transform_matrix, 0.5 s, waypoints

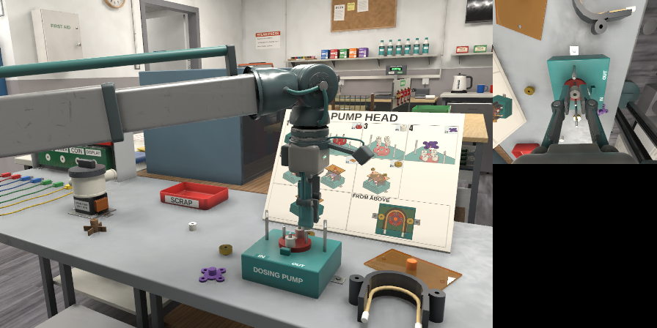R 571 631 992, 0 0 -100, 6 -100 0, 16. Base. Camera 838 27 1241, -54 81 -23, 84 54 -3
matrix: 0.998 0.060 -0.001 0.571 0.060 -0.998 0.002 0.631 -0.001 -0.002 -1.000 0.992; gripper: 0.016
base: 0.000 0.000 0.000

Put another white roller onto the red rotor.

matrix: 0.998 0.060 -0.001 0.570 0.060 -0.998 0.002 0.631 -0.001 -0.002 -1.000 0.984; gripper: 0.000
